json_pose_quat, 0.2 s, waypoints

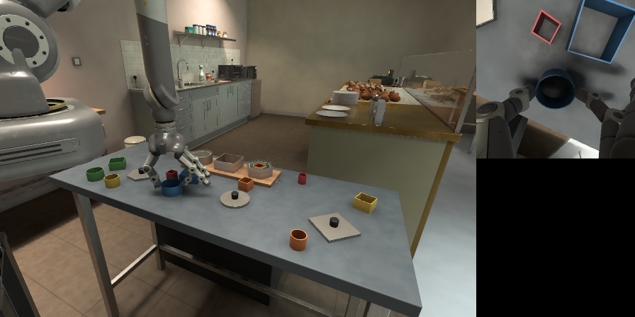R 369 151 893, -1 0 -100, 81 -59 -1, 64, tips 0 -45 176, 30 120 161, 0 42 178, -30 121 160. Base. Camera 77 -549 1271, 59 71 -38, 77 -64 0
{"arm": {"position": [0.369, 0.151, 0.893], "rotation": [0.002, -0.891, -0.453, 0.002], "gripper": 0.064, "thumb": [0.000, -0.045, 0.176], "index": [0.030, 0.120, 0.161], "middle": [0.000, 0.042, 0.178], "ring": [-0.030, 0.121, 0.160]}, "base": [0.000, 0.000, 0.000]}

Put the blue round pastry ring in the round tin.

{"arm": {"position": [0.370, 0.151, 0.912], "gripper": 0.050, "thumb": [0.000, -0.043, 0.175], "index": [0.030, 0.113, 0.166], "middle": [0.000, 0.038, 0.177], "ring": [-0.030, 0.116, 0.164]}}
